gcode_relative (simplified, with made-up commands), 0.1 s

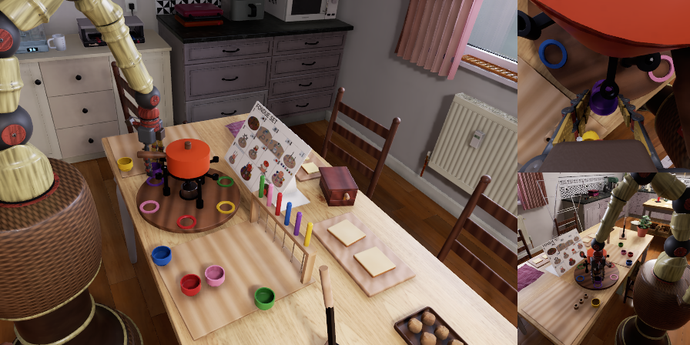R 461 -2 89, 0 0 -100, -90 -43 0, 54. Base. Camera -231 -1028 927, 65 50 -57, 65 -75 7

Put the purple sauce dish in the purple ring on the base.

G91 G1 X0.0 Y-0.1 Z-2.2 A0.0 B0.0 C0.0 S45.1
